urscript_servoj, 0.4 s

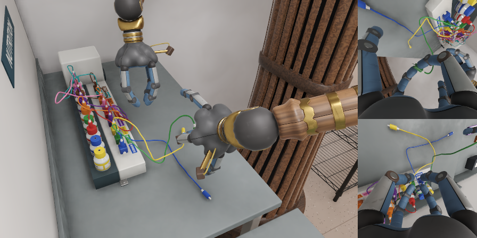R joints 53 51 -108 101 55 -62 26, 592 -56 1054, 10 36 -93, 86 44 26, 28, tips 0 -24 179, 24 0 179, 0 24 179, -24 0 179. L joints 70 59 -122 92 -69 48 1, 525 160 1050, -7 -76 -65, 100 -9 0, 6, tips 0 13 161, 116 0 176, 1 -13 161, -116 0 177. Torso joints 708. Base. Camera 861 629 1562, -40 -67 -63, -86 51 1
servoj([0.9259, 0.8840, -1.8903, 1.7693, 0.9552, -1.0872, 0.4578]) # right
rq_move(218) # right
set_thumb([0.000, -0.024, 0.179]) # right
set_index([0.024, 0.000, 0.179]) # right
set_middle([0.000, 0.024, 0.179]) # right
set_ring([-0.024, 0.000, 0.179]) # right
servoj([1.2249, 1.0233, -2.1241, 1.6096, -1.2079, 0.8373, 0.0113]) # left
rq_move(247) # left
set_thumb([0.000, 0.013, 0.161]) # left
set_index([0.116, 0.000, 0.176]) # left
set_middle([0.001, -0.013, 0.161]) # left
set_ring([-0.116, 0.000, 0.177]) # left
set_torso([0.708])
set_base([0.000, 0.000, 0.0000])

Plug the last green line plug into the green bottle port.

servoj([1.0777, 0.7728, -2.0293, 1.8919, 0.9515, -0.8709, 0.3508]) # right
set_middle([0.000, 0.024, 0.178]) # right
servoj([1.2031, 0.9980, -2.1172, 1.5803, -1.2104, 0.8408, -0.0030]) # left
rq_move(255) # left
set_thumb([0.000, -0.004, 0.147]) # left
set_index([0.116, 0.000, 0.177]) # left
set_middle([0.000, 0.014, 0.138]) # left
set_base([0.000, 0.000, 0.0004])
